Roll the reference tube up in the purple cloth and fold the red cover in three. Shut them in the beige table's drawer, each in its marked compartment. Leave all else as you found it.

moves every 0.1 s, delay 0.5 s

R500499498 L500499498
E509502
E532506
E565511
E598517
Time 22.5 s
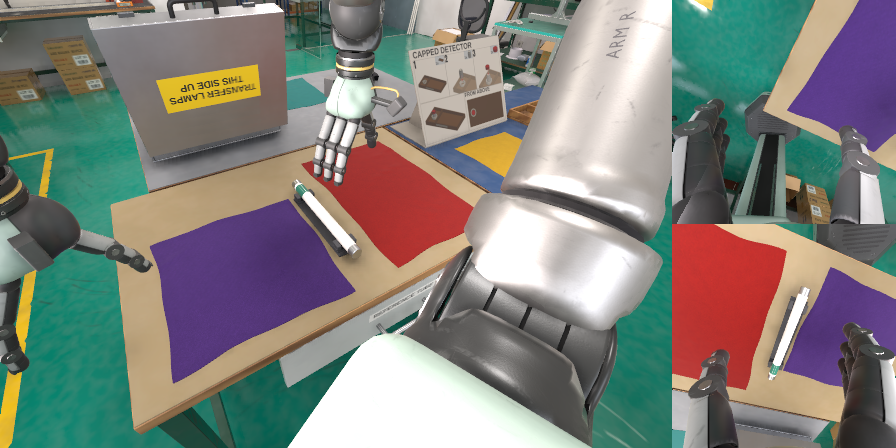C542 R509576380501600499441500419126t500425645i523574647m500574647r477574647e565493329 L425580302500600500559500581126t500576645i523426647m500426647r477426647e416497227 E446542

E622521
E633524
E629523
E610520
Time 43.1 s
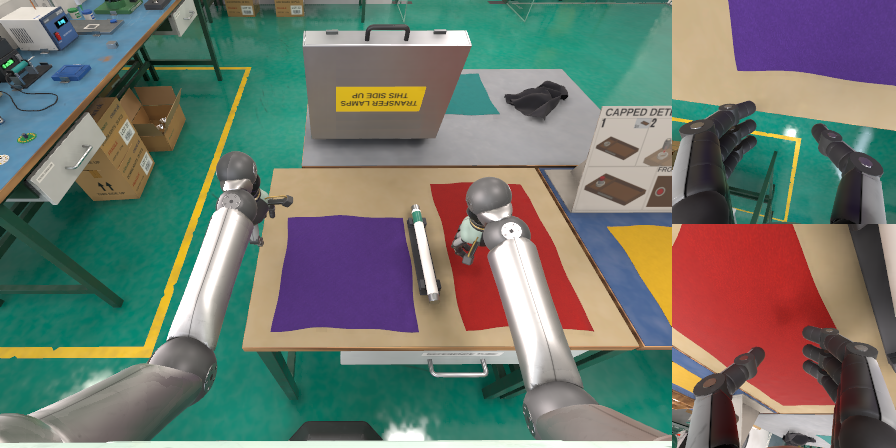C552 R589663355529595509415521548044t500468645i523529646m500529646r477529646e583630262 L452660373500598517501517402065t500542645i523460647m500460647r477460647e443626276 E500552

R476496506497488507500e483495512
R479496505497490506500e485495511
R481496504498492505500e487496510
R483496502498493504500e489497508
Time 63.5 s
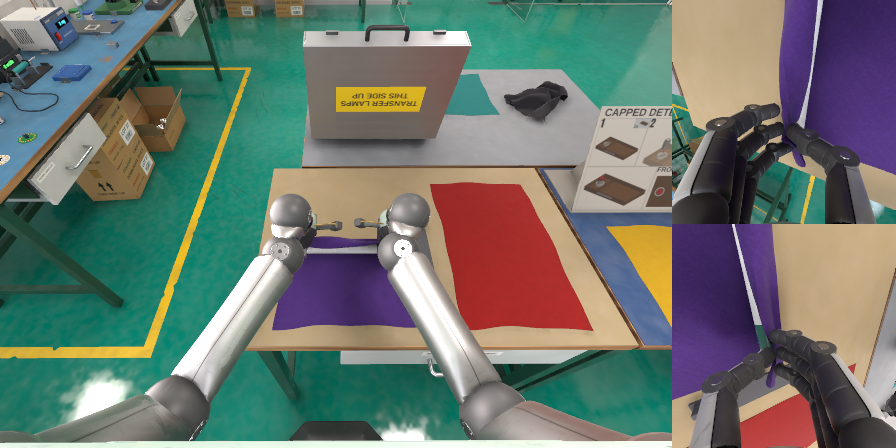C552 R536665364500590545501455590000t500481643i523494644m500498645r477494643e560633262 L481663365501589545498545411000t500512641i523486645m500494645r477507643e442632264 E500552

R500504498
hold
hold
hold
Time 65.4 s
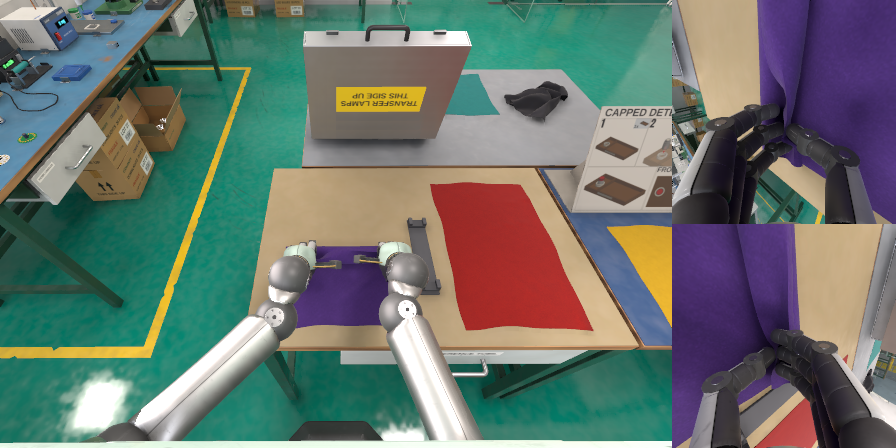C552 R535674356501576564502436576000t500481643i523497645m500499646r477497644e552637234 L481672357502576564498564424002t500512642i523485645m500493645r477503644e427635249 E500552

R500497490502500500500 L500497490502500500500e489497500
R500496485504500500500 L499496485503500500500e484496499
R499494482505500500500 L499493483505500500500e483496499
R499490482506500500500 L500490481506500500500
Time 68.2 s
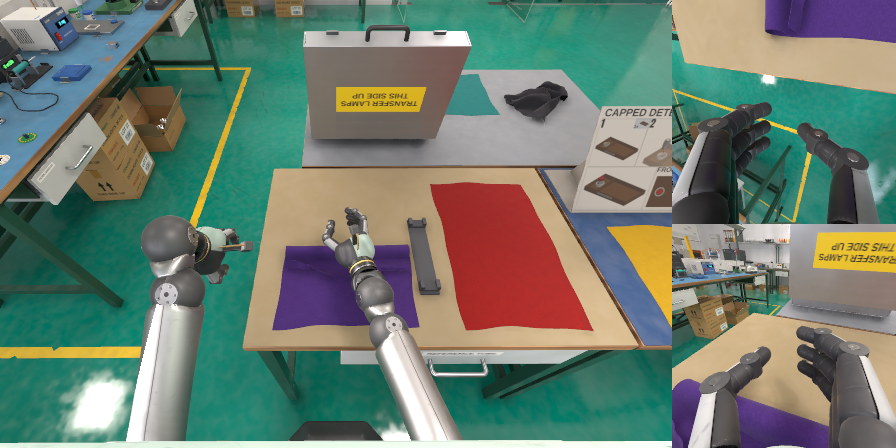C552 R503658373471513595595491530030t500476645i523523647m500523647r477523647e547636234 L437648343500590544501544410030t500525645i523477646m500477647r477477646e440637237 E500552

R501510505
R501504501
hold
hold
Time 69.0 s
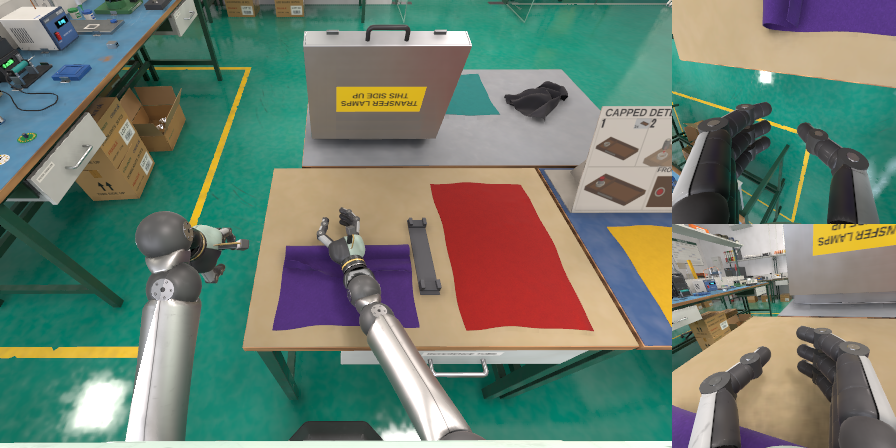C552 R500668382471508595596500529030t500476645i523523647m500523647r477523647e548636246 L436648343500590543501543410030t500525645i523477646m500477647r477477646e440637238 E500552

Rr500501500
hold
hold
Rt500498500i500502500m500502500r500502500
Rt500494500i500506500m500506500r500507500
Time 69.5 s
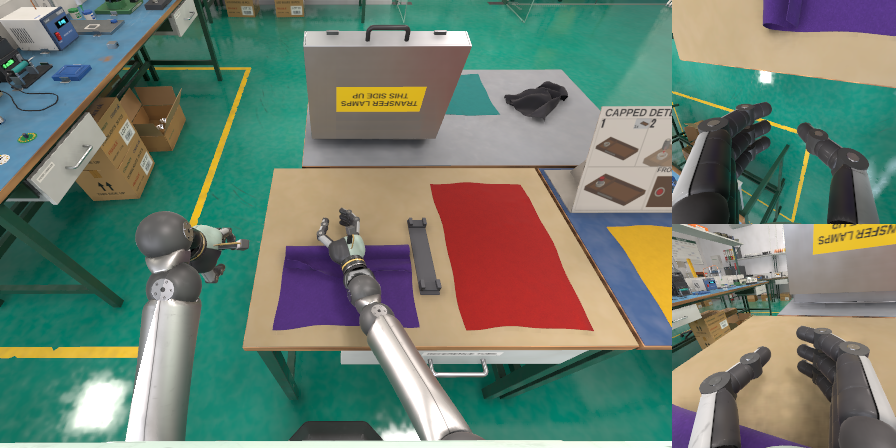C552 R500668381471509595596500529030t500476645i523523647m500523647r477523647e548636246 L436648343500590543501543410030t500525645i523477646m500477647r477477646e440637238 E500552

R501501499t500491500i500509500m500509500r500511500
Rt500491500i500508500m500508500r500512500
Rr500509500
Rt500497500r500506499
R501501496
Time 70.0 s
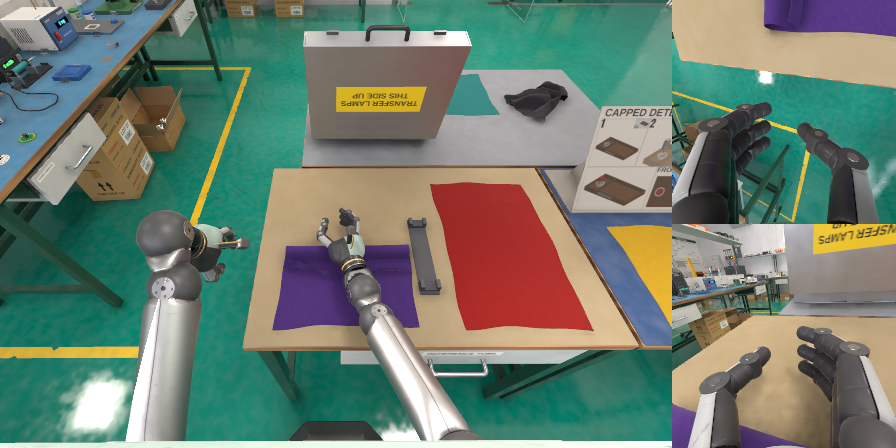C552 R500668381471509595596500529032t500475645i523524647m500524647r477524647e548636246 L436648343500590543501543410030t500525645i523477646m500477647r477477646e440637239 E500552

R501501486r500501500
R500502476r500499500
R500502471r500498501
R501502471r500497500
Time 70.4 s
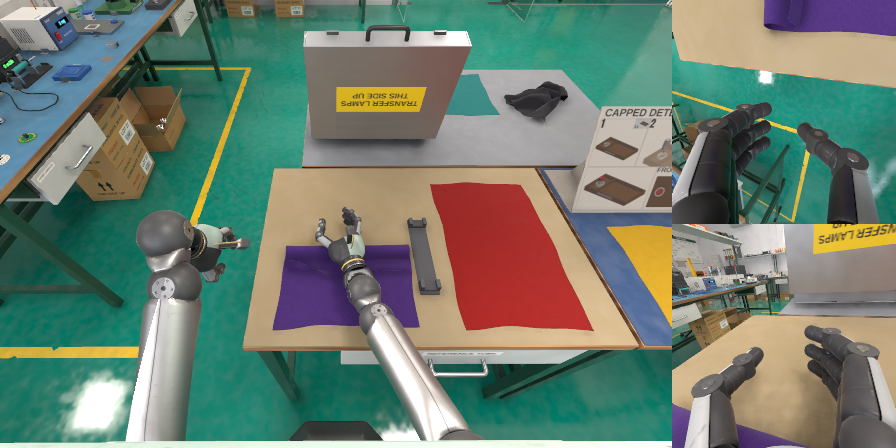C552 R500669382471509595596500529049t500466645i523532647m500532647r477536647e548636246 L436648343500590543501543410030t500525645i523477646m500477647r477477646e440637239 E500552

R501502471r500496500
R500503470r500496500
R500504470
R500504470r500497500
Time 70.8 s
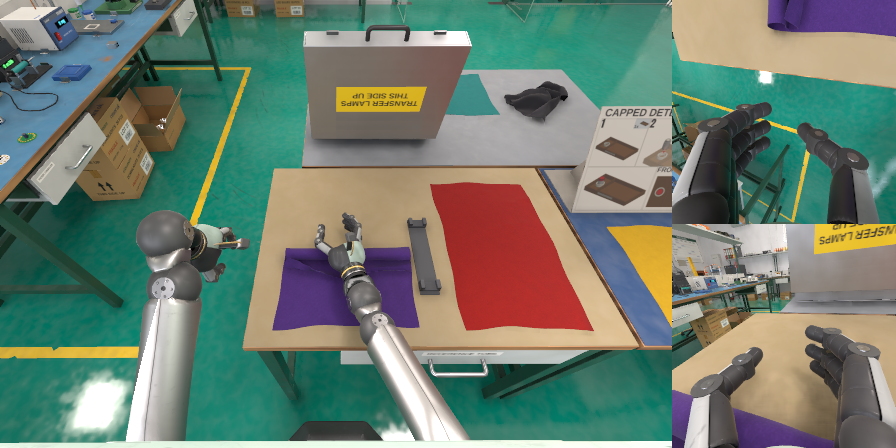C552 R500668375471510595596499529049t500466645i523533647m500533647r477538646e548636241 L436648343500590543501543410030t500525645i523477646m500477647r477477646e440637239 E500552

R500503470
R500503470
R500503471
R501503474501500502500
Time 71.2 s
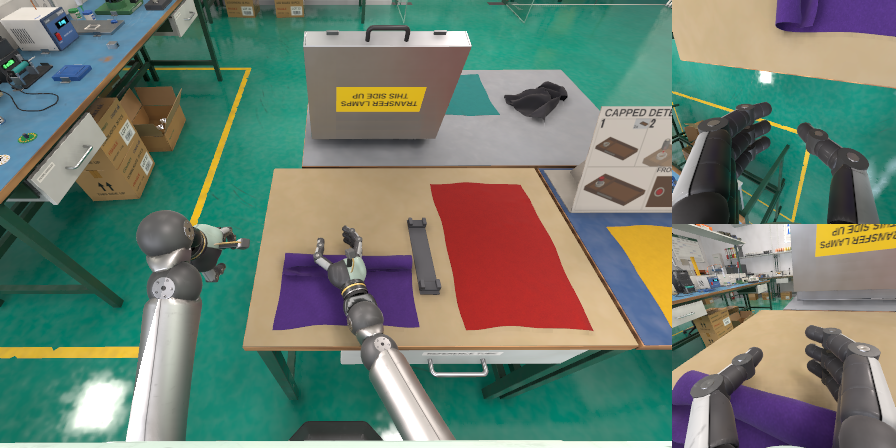C551 R500668364471510595596499529049t500466645i523533647m500533647r477534646e549637230 L436648344500590543501543410030t500525645i523477646m500477647r477477646e440637239 E500552

R501503483
hold
hold
hold
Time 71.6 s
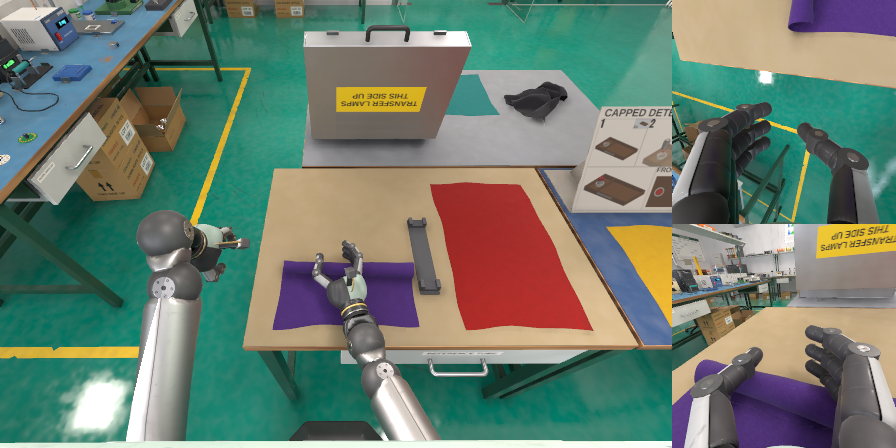C551 R500667352471509595596499529049t500466645i523533647m500533647r477533646e550636219 L436648344500590543501543410030t500525645i523477646m500477647r477477646e440637239 E500552

hold
hold
R501495500r500500501
R502488506
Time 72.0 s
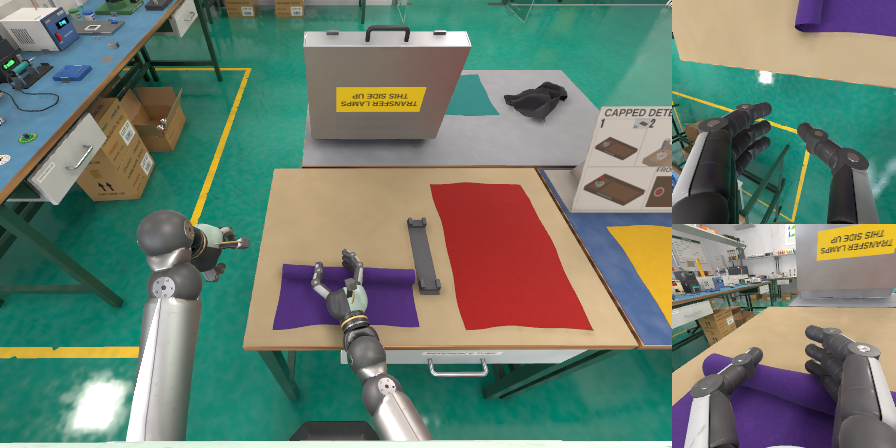C551 R499667347471508595596499529049t500466645i523533647m500533647r477532646e551635213 L436648344500590543501543410030t500525645i523477646m500477647r477477646e440637240 E500552

R503488520
R503494533500501502500
R502500536r500501499
R502504533
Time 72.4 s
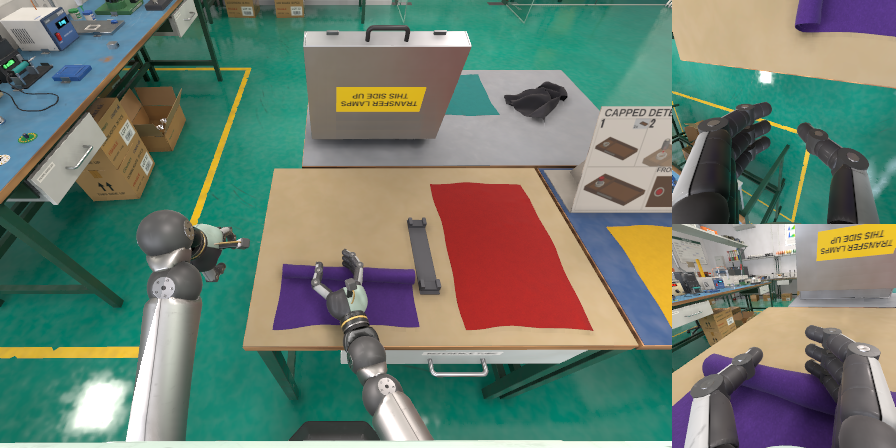C551 R499667346471508595596499529049t500466645i523533647m500533647r477532646e551635213 L436648344500590543501543410030t500525645i523477646m500477647r477477646e440637239 E500552

R502509523
R501511514
R501508506
hold
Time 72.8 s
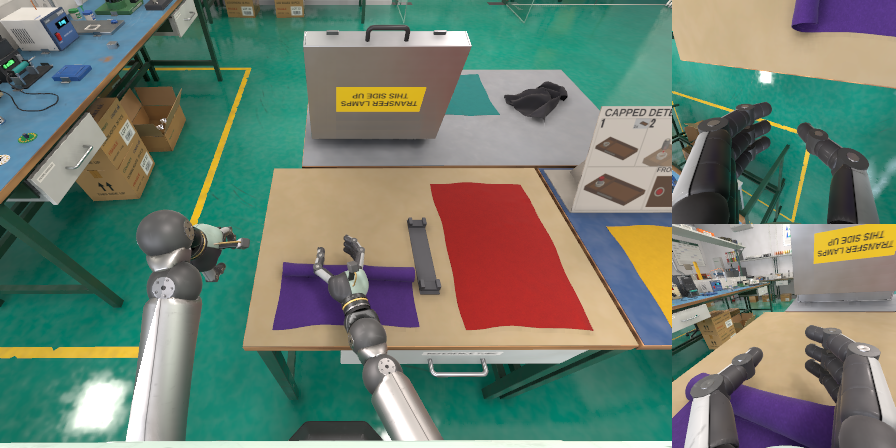C551 R500664357472508596596501528049t500466645i523533647m500533647r477532647e550636219 L436648344500590543501543410030t500525645i523477646m500477647r477477646e440637239 E500552

hold
R501502498500500501500
hold
Rr500499501
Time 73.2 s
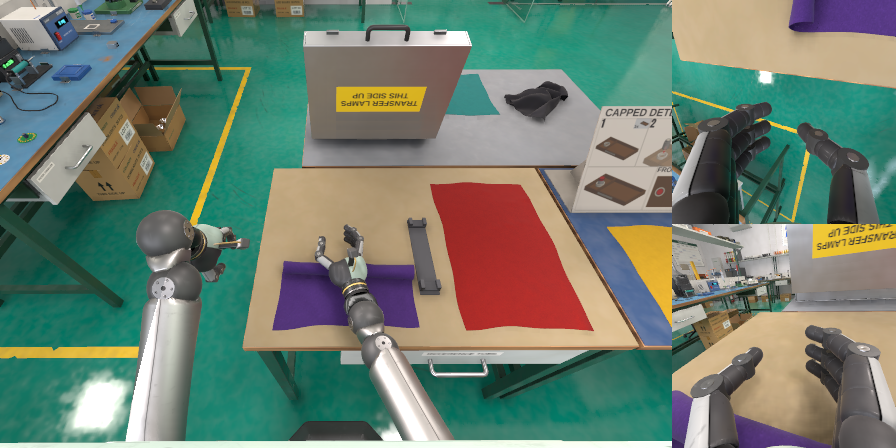C552 R501667366472508596596501528049t500466645i523533647m500533647r477533646e548637230 L436648343500590543501543410030t500525645i523477646m500477647r477477646e440637239 E500552

hold
R501501496
R500501486
R500502475
R500501470r500500499
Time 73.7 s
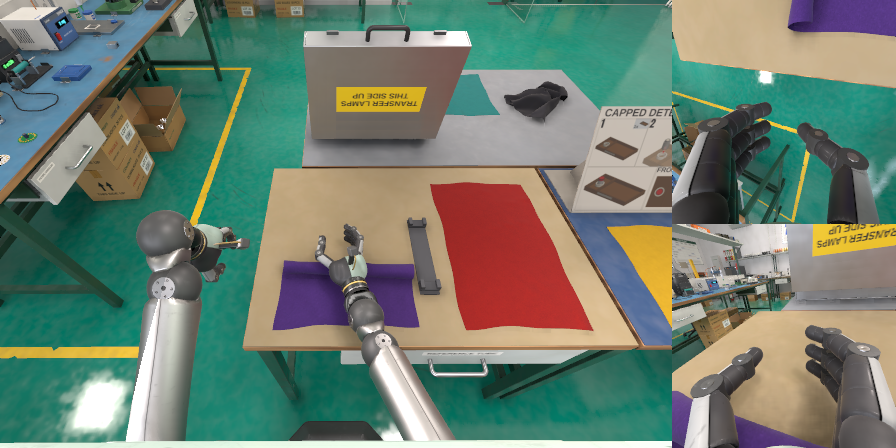C551 R501668367472509595596501528049t500466645i523533647m500533647r477533646e548637231 L436648344500590543501543410030t500525645i523477646m500477647r477477646e440637239 E500552

R500501469
R500502469
R501503469r500501500
R501503469
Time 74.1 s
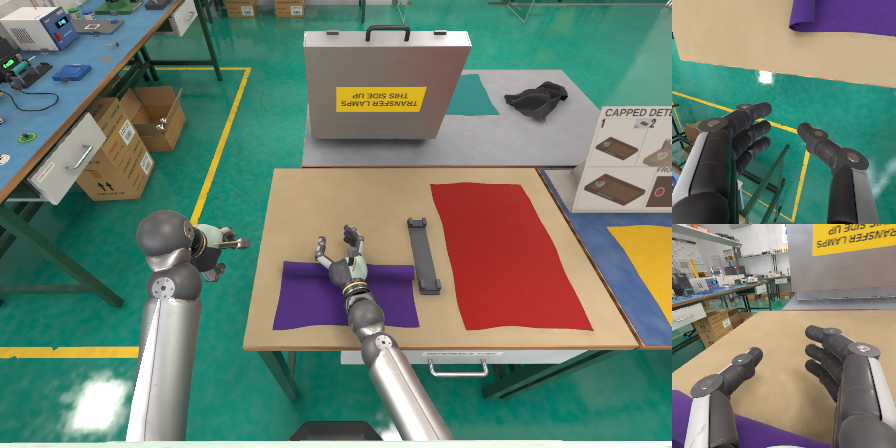C552 R501668364472510595596501528049t500466645i523533647m500533647r477533647e548637229 L436648343500590543501543410030t500525645i523477646m500477647r477477646e440637239 E500552

R501503468
R501503468r500501500
R501503469
R501503469
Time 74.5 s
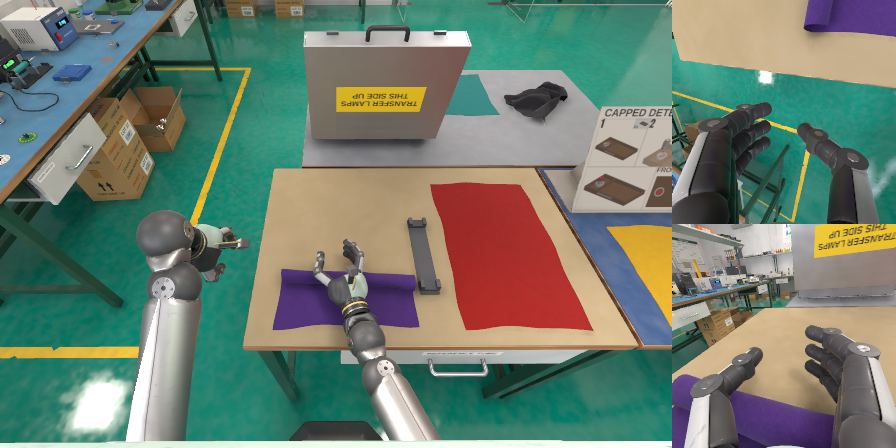C551 R500667353471509595596501529049t500466645i523533647m500533647r477532646e549635218 L436648344500590543501543410030t500525645i523477646m500477647r477477646e440637239 E500552

R501503470r500502500
R501504480
hold
hold
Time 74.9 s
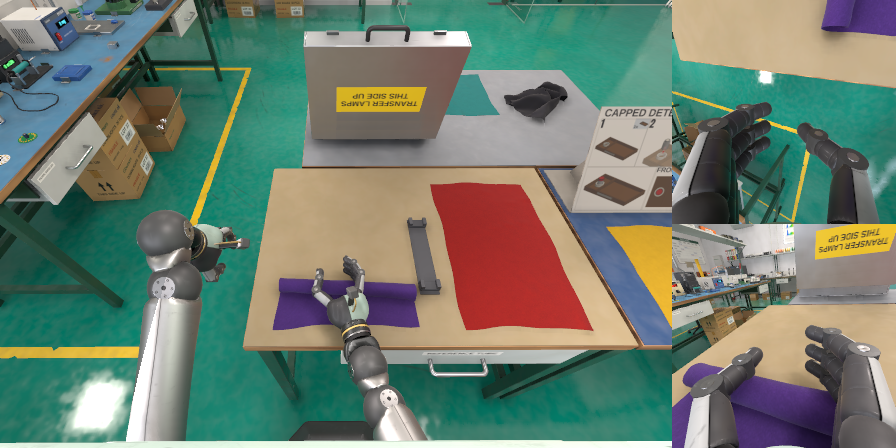C551 R500667340471509595596500529049t500466645i523533647m500533647r477532647e551633207 L436648344500590543501543410030t500525645i523477646m500477647r477477646e440637239 E500552

hold
R502496501
R502489507
R502490522
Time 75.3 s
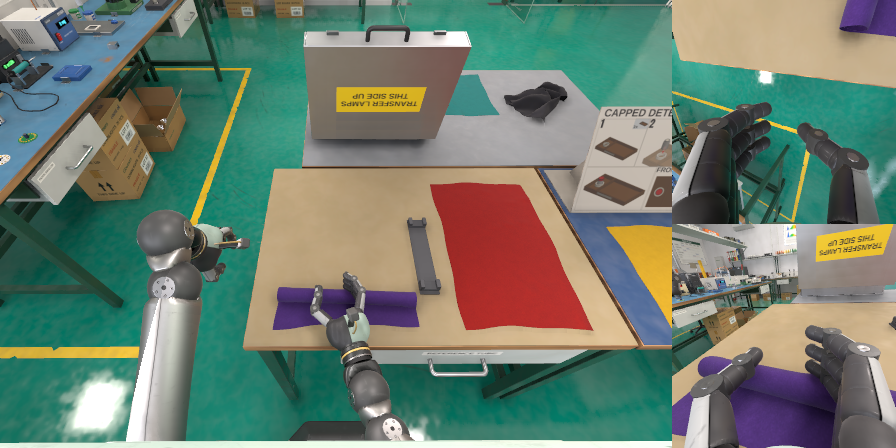C551 R500666330471509595596500529049t500466645i523533647m500533647r477533647e552630199 L436648344500590543501543410030t500525645i523477646m500477647r477477646e440637240 E500552

R502495535r500499500
R502501538500499500500r500499500
R502505535
R501510526
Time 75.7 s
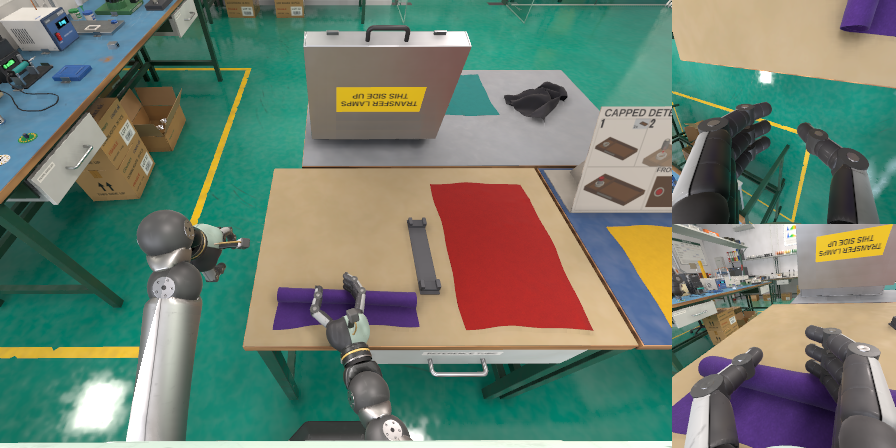C551 R500665330472509595596500529049t500466645i523533647m500533647r477533647e552629198 L436648344500590543501543410030t500525645i523477646m500477647r477477646e440637240 E500552

R501512515
R501507506
hold
R500503498
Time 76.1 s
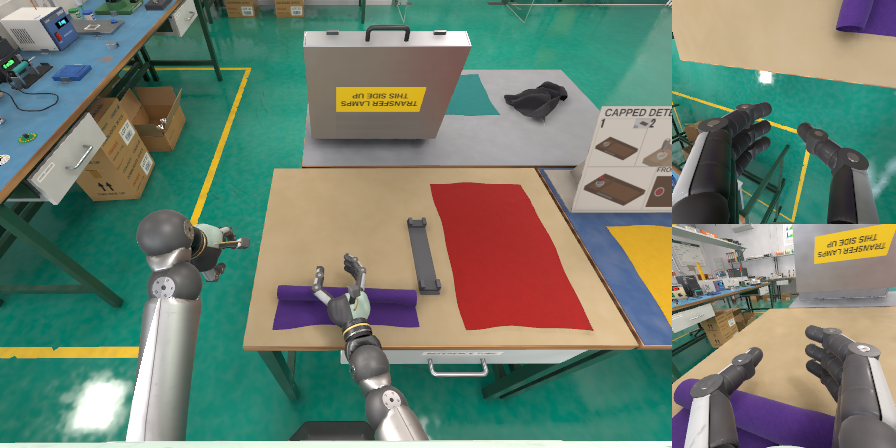C551 R501664343471508595596501529049t500466645i523533647m500533647r477533647e550633209 L436648344500590543501543410030t500525645i523477646m500477647r477477646e440637239 E500552

hold
hold
hold
R501502496
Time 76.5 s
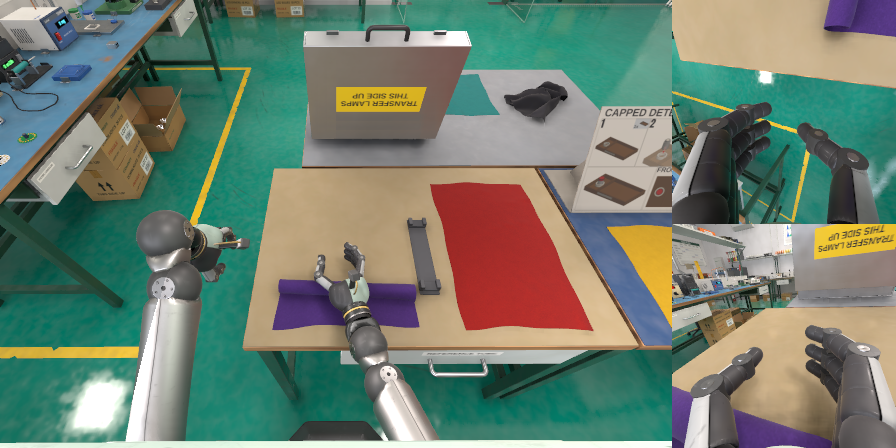C551 R501667352471509595596501529049t500466645i523533647m500533647r477533647e549635217 L436648344500590543501543410030t500525645i523477646m500477647r477477646e440637239 E500552

R500501485
R500501474
R500501469
R500502467
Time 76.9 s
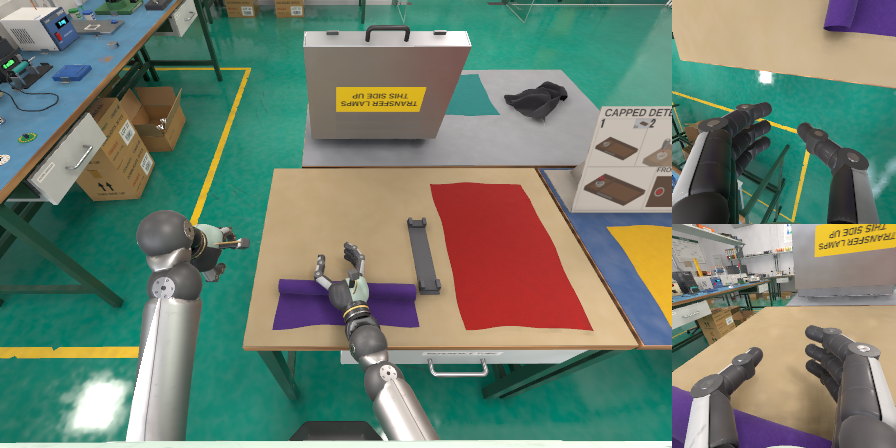C551 R501668352471510595596500529049t500466645i523533647m500533647r477533647e549635217 L436648344500590543501543410030t500525645i523477646m500477647r477477646e440637239 E500552

R500502467
R500503467
R501503468
R501503468
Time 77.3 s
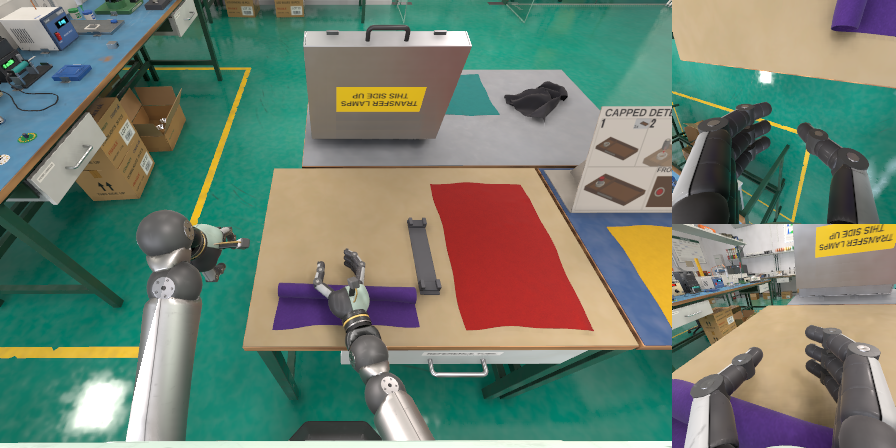C551 R500667345471510595596500529049t500466645i523533647m500533647r477533647e550634212 L436648344500590543501543410030t500525645i523477646m500477647r477477646e440637239 E500552

R501503467
R500502467
R500502467
R501503469
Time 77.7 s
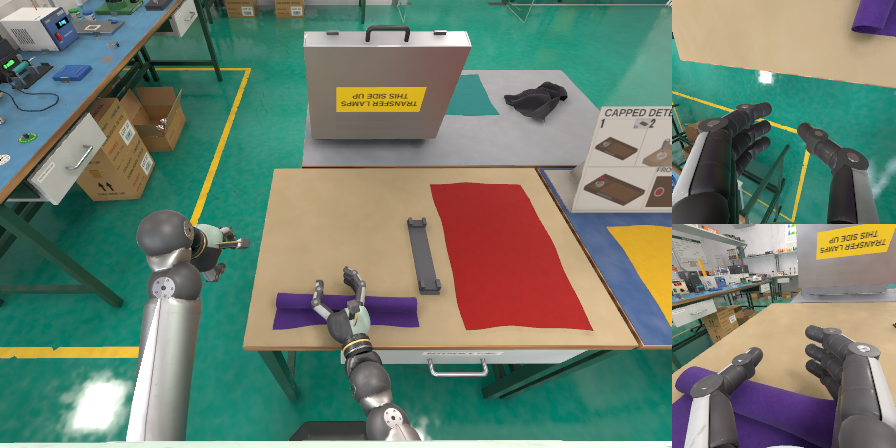C551 R500666333471510595596500529049t500466645i523533647m500533647r477533647e551631202 L436648344500590543501543410030t500525645i523477646m500477647r477477646e440637239 E500552

R501504479
hold
hold
hold
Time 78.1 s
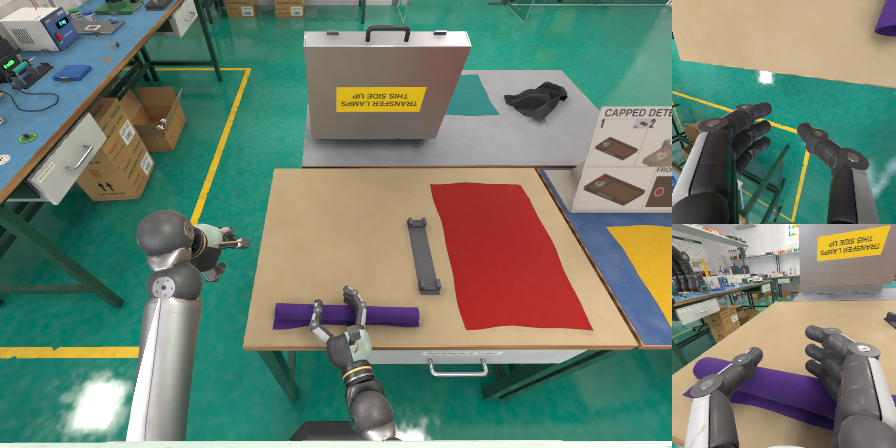C551 R500666320471509595596500529049t500466645i523533647m500533647r477533647e553626192 L436648344500590543501543410030t500525645i523477646m500477647r477477646e440637240 E500552

hold
hold
R503494500498500498500t500496501i500503500m500503500r500504501 L502500501t500504500i500496500m500496500r500496500
R505485504497499494500t500493501i500507500m500507500r500508501 L504501504t500507500i500492500m500493500r500492500
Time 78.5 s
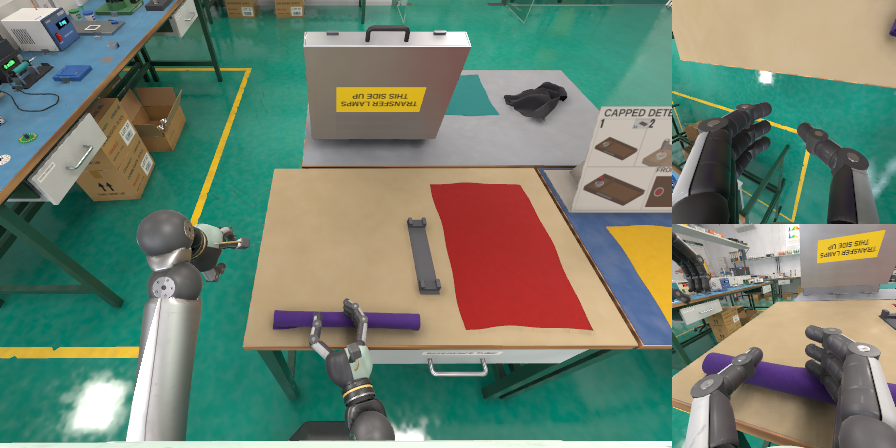C551 R500666314471508595596500529049t500466645i523533647m500533647r477533647e554623186 L436648344500590543501543410030t500525645i523477646m500477647r477477646e440637240 E500552

R507480511497499489500t500493500i500507500m500507500r500510500 L507502508t500510500i500489500m500490500r500490500
R510481515496498483500r500505500 L510503511t500512500i500489500m500489500r500489500
R512483519495498478500 L512503513t500512500i500489500m500489500r500489500
R513485522494498475500 L513504515
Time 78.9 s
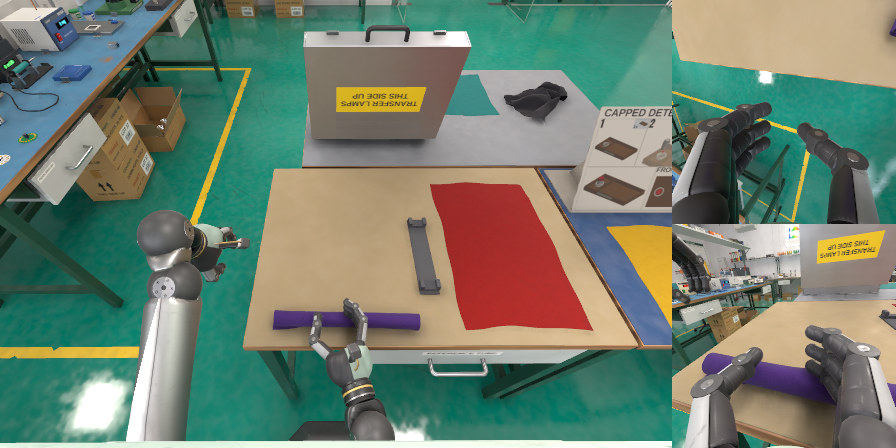C551 R500665314471509595596499529050t500466645i523533647m500533647r477533647e554623186 L436648344500590543501543410031t500525645i523477646m500477647r477477646e440637240 E500552

R513486523494497474500t500499500i500501500 L513505516
R513486523494497474500 L513505515500500500500
R513487524493497474500 L515504516499500500500
R513490525491496476500e483513533 L515504516
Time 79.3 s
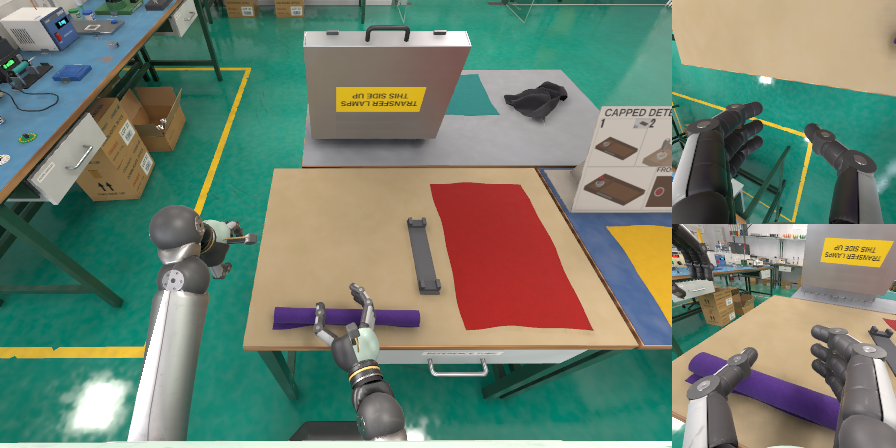C551 R503658319472520594593481532063t500459645i523539647m500539647r477541647e556623186 L440649348500590543501543410052t500535645i523466647m500466647r477466646e439637242 E500552

R513495529488493480500e496519548 L515505518497500500500
R513499533485491483500e500520561 L517505519495501500500
R514504538481490485500e497517571 L519506522493501500500
R513508540478489488500e497511579 L519506523491501500500
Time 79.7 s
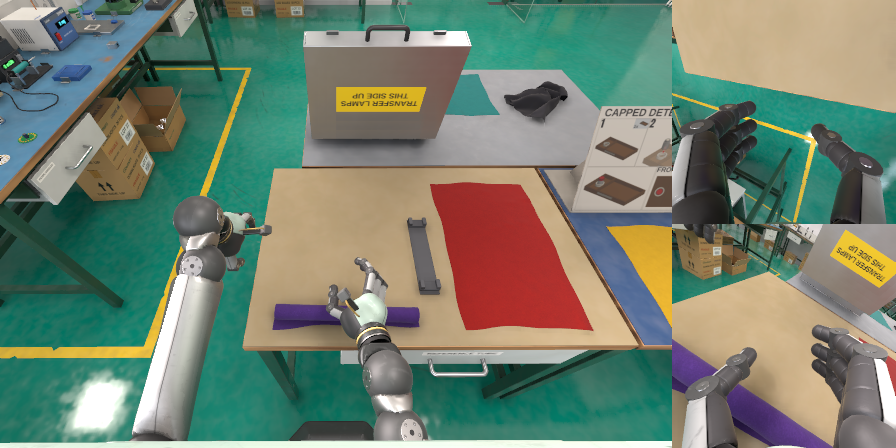C551 R509653330479539590577450539064t500458645i523540647m500540647r477541647e552627192 L445652355500591542501542409064t500542645i523460647m500460647r477460646e438636248 E500552

R512509541477488490500e501504583 L518506523490501501500
R512509540477488490500 L518505522491501500500
R513509541477488490500 L519505522490500500500
R513510540477489490500 L519506522490500500500
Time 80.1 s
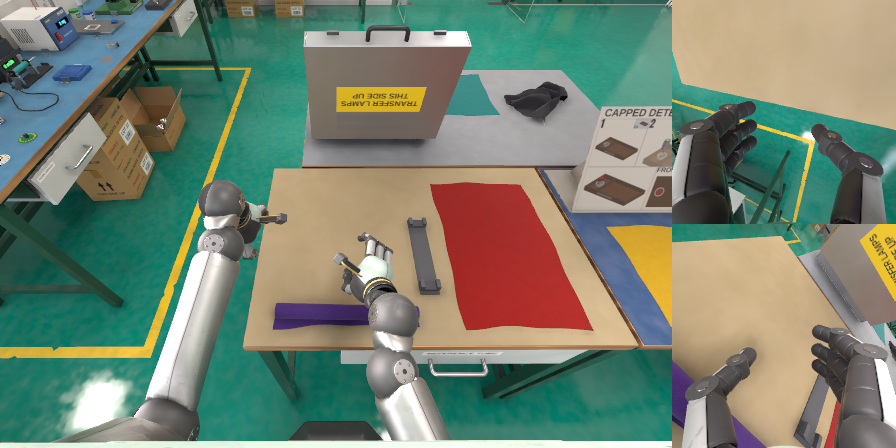C551 R515652343484560578554439558064t500458645i523540647m500540647r477541647e549634212 L452654364500593537500537407064t500542645i523460647m500460647r477460646e439634258 E500552

R512509540477488490500 L518506522491501500500
R511508538479489491500 L517505521492501500500
R509507533482490492500 L515504518493501500500
R507506527485492493500 L512503515494500500500
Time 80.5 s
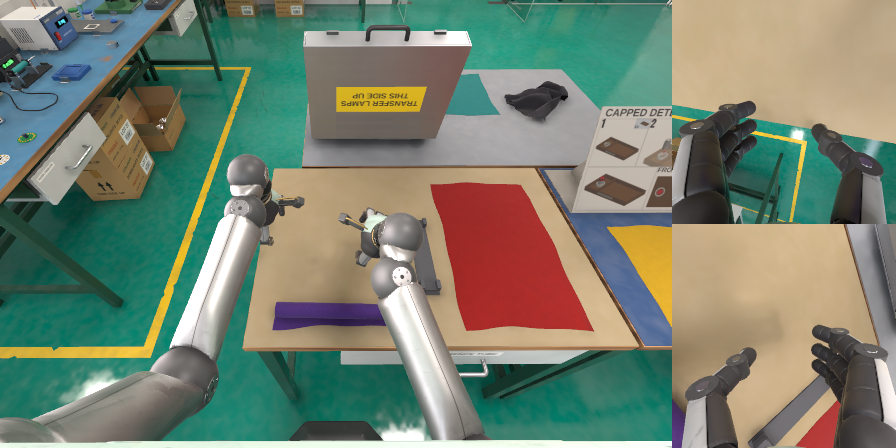C552 R520658361484585550533456584064t500458645i523540647m500540647r477541647e549636246 L460658373500598522499522402064t500542645i523460647m500460647r477460646e444628273 E500552

R506506524486493494500 L511502513494500500500
R504503516491495496500e497465534 L508501508496500500500
Re500486513
R501500498500499500500
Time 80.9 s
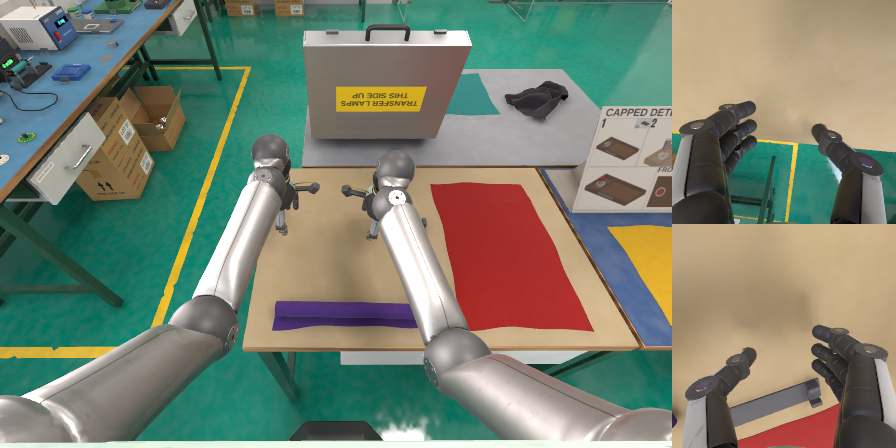C552 R526663377492598517513484598064t500458645i523540647m500540647r477541647e548624278 L468661383500600508498508400064t500542645i523460647m500460647r477460646e452617288 E500552

L499497498
hold
hold
hold
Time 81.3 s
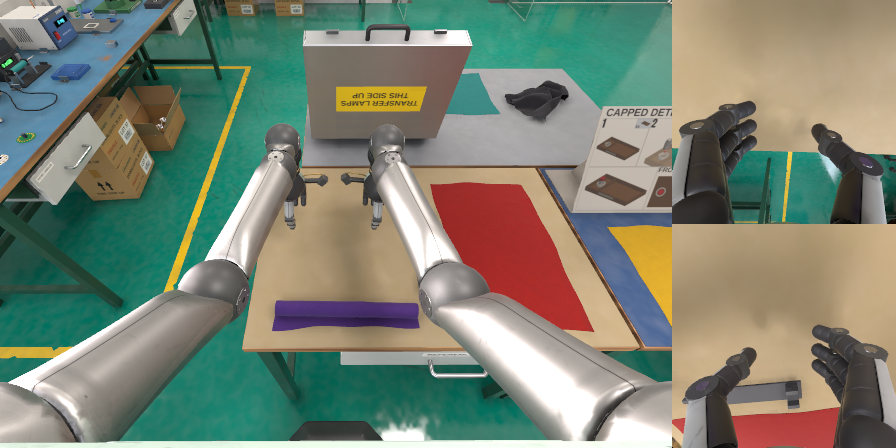C552 R528665386499600499503501600064t500458645i523540647m500540647r477541647e546607297 L472663387500600499498499400064t500542645i523460647m500460647r477460646e456606298 E500552

hold
R500499499
L500499498
hold
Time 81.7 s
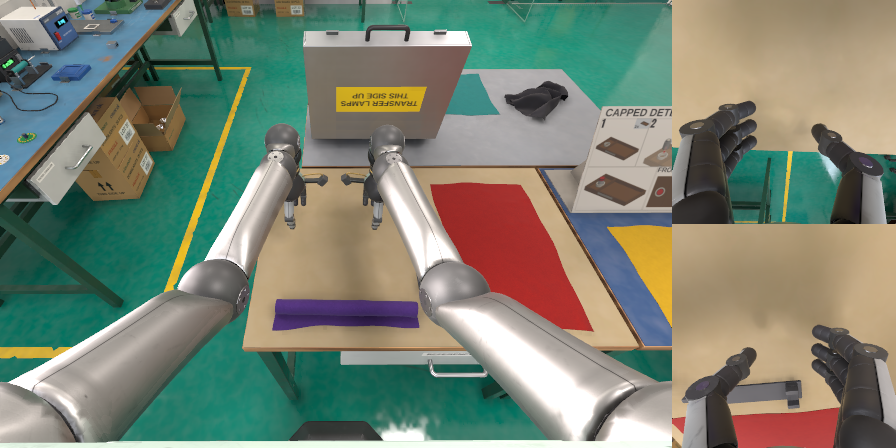C552 R528665386499600500502501600064t500458645i523540647m500540647r477541647e546607298 L472662388500600500498500400064t500542645i523460647m500460647r477460646e456606298 E500552

R501499499
hold
hold
hold
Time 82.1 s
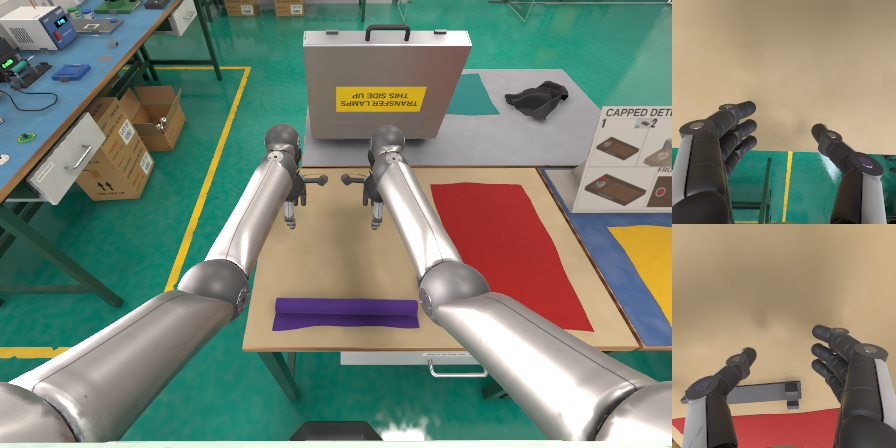C552 R528665386499600500502500600064t500458645i523540647m500540647r477541647e546607298 L472662388500600500498500400064t500542645i523460647m500460647r477460646e456606298 E500552

hold
hold
B500499500
B498495500
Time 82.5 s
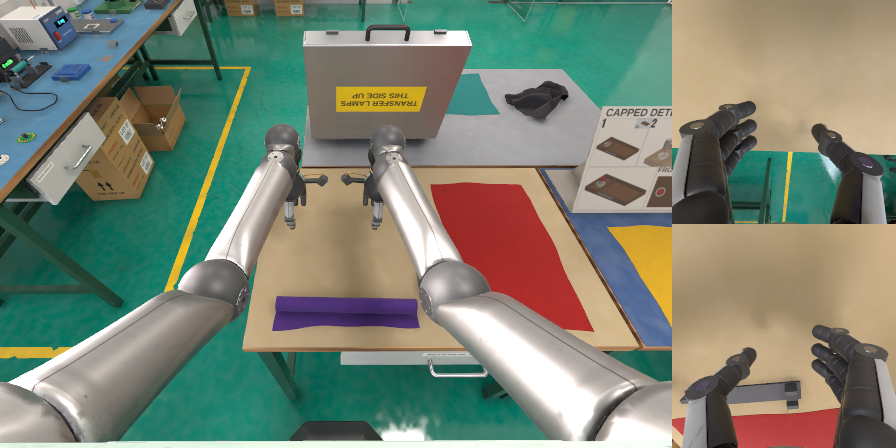C552 R528666386499600500502500600064t500458645i523540647m500540647r477541647e546606298 L472662388500600500498500400064t500542645i523460647m500460647r477460646e456606298 E500552

B496487500
B494478500
B492470499
B489462499
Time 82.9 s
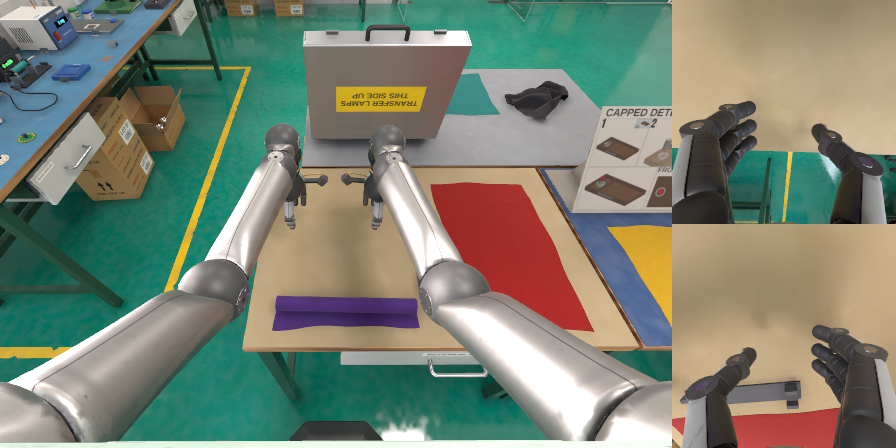C552 R528665386499600500502500600064t500458645i523540647m500540647r477541647e546606298 L472662388500600500498500400064t500542645i523460647m500460647r477460646e456606298 E500552

B487456499
B485450499
B484445499
B483440499
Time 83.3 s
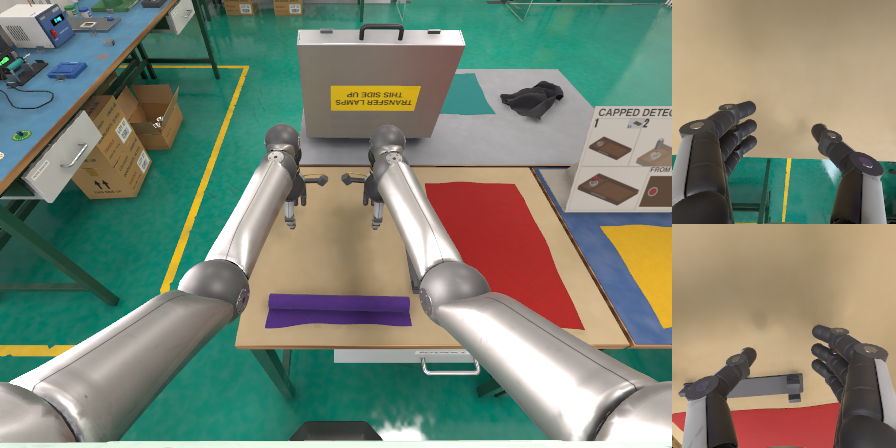C552 R529665386499600500502500600064t500458645i523540647m500540647r477541647e545607298 L473662388500600500498500400064t500542645i523460647m500460647r477460646e456606298 E500552

B482438499
B481435499
B481433499
B481433498
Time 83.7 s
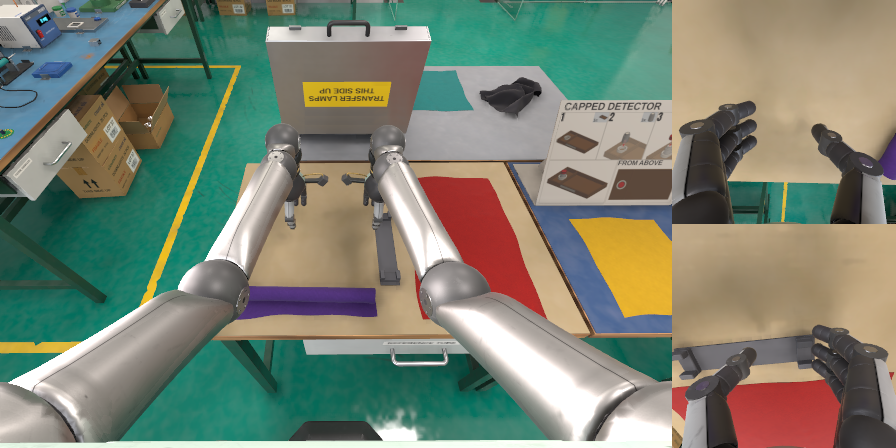C552 R529665386499600500502501600064t500458645i523540647m500540647r477541647e543607298 L473662388500600500498500400064t500542645i523460647m500460647r477460646e454606299 E500552

B481434498
B481436499
B482438499
B484444499
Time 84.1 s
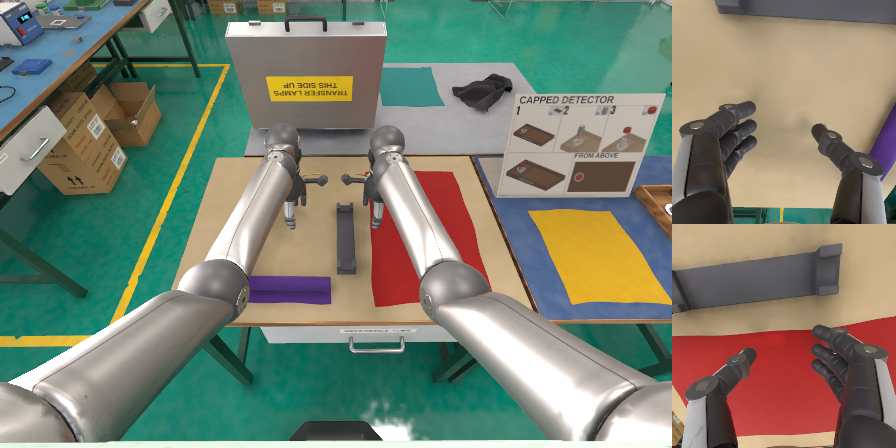C552 R529666386499600500502500600064t500458645i523540647m500540647r477541647e542607299 L472662388500600500498500400064t500542645i523460647m500460647r477460646e453606299 E500552

R498499499 B485447499
B486453499
B489461499
B491467499
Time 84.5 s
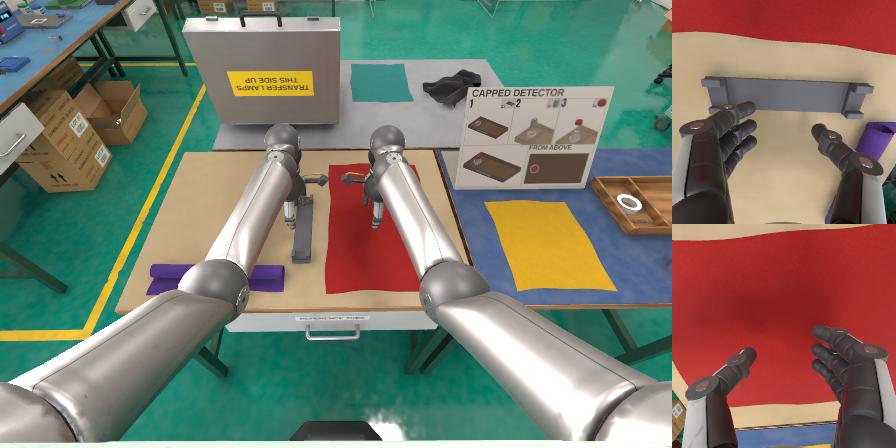C552 R528666386499600500502500600064t500458645i523540647m500540647r477541647e542606299 L472662388500600500498500400064t500542645i523460647m500460647r477460646e453606299 E500552

B493474500
B495482500
B497490500
hold
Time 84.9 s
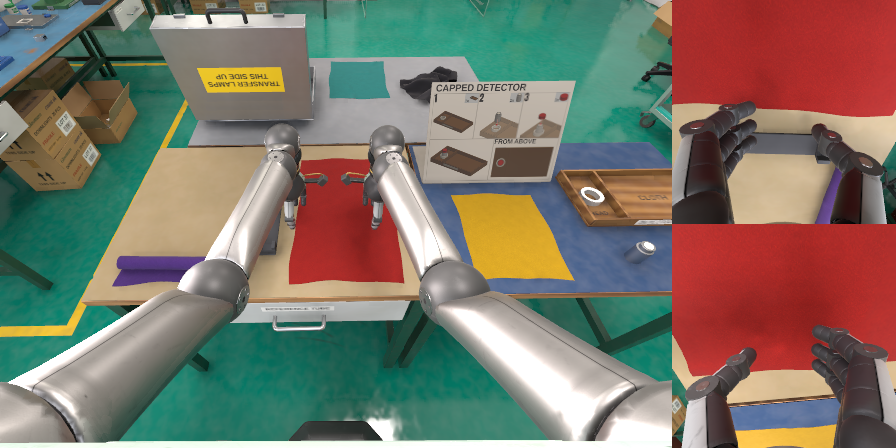C552 R528666386498600500502500600064t500458645i523540647m500540647r477541647e542606299 L472662388500600500498500400064t500542645i523460647m500460647r477460646e453606299 E500552

hold
hold
hold
hold
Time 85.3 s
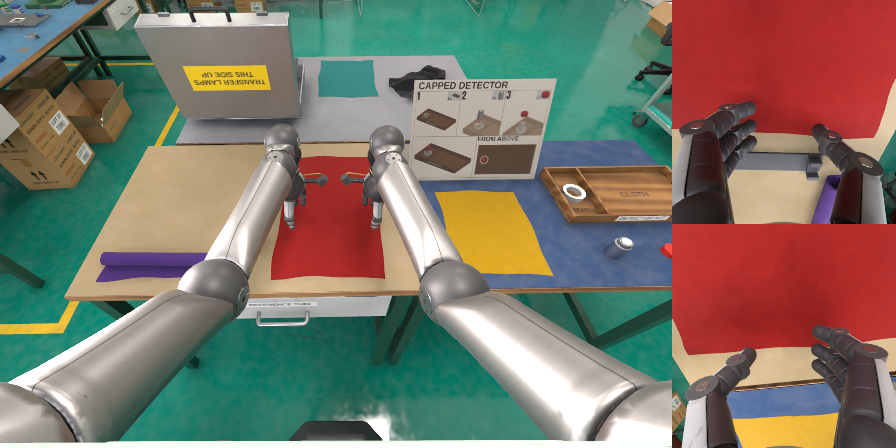C552 R528666387498600500502500600064t500458645i523540647m500540647r477541647e544606298 L472662388500600500498500400064t500542645i523460647m500460647r477460646e455606299 E500552

hold
hold
hold
R494508500 L495509498
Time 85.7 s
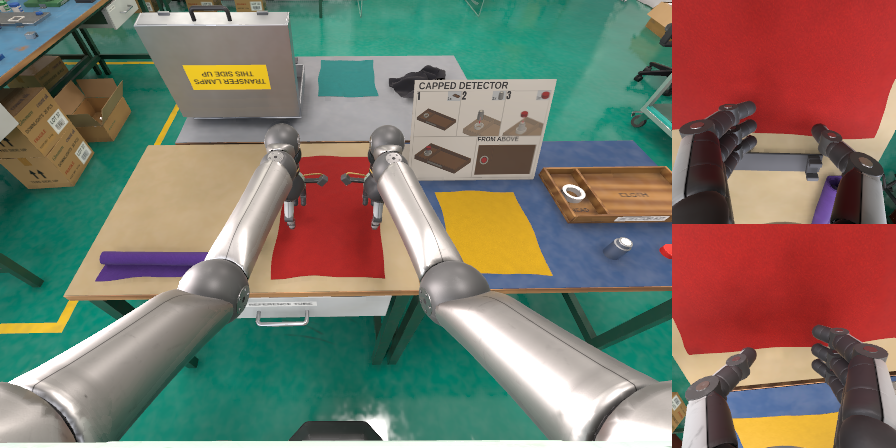C552 R528666386499600500502500600064t500458645i523540647m500540647r477541647e546606298 L472662388500600500498500400064t500542645i523460647m500460647r477460646e457606298 E500552

R489516501501499499500 L490518498500499500500
R489518501 L489521498
R491516500501499499500 L491517499501499500500
R495512499 L495513498
